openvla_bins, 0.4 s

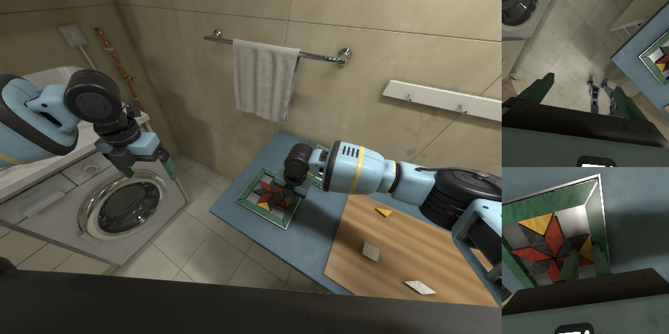R 137 117 624, 0 66 75, 85 39 -35, 27. L -264 18 441, 0 66 75, 100 5 -4, 110. Base. Camera 1353, 0 -66 -75

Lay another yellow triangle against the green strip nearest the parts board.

128 127 127 128 128 128 98 128 128 128 128 128 128 255 128 128 128
